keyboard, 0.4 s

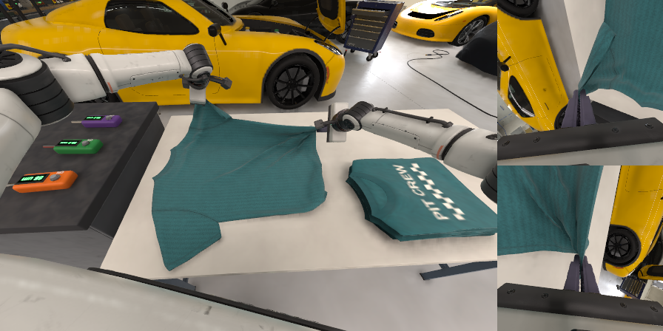R 309 433 588, 3 69 72, 2 -72 69, 4. L -199 317 633, -28 69 67, -2 69 -72, 3. Base. Head 11 49. Camera 509, 0 75 66, 100 0 0

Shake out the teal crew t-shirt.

R> r3 s10 k1 x3 L> a2 r5 s34 x3
